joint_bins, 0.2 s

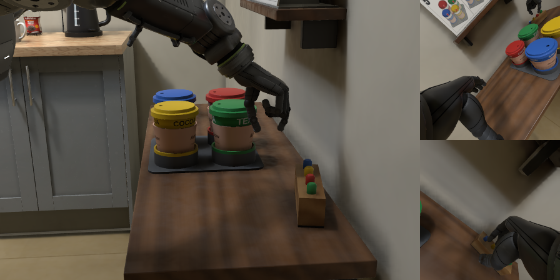R joints 109 41 -124 90 -114 48 -111, 641 -224 123, 4 -1 -100, 99 -10 4, 16, tips 12 19 104, 12 60 105, 5 36 63, -8 34 56, -18 33 50. L joints 121 88 -109 131 80 -65 32, 430 300 201, 0 0 -100, -97 26 0, 81, tips 13 23 96, 18 -102 96, 3 -102 97, -11 -102 95, -23 -97 78. Torso joints 662. Base. Camera 472 -1075 370, 7 95 -30, 100 -8 -1

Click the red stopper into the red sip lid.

115 133 133 96 153 109 77 53 128 128 128 128 128 128 128 128 128 128 128 128 128 128 128 128 128 128 128 128 128 128 255 128 128 128 128 128 128 128 128 128 128 128 128 128 128 128 128 128 128 128
